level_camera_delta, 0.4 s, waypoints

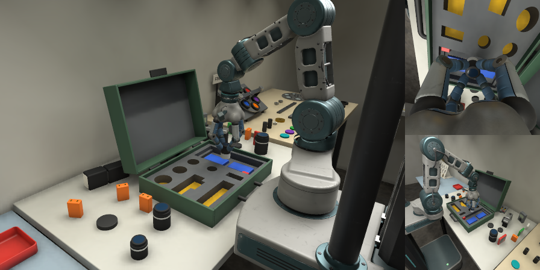R 101 437 989, 1 100 0, -43 0 90, 28, tips 0 -23 157, 24 0 157, 0 24 157, -23 0 157. Base. Camera 563, 1 38 93, 100 -4 0

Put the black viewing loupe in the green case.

R453512466500502500485t500509496i486500494m500485493r514500493 B500500500
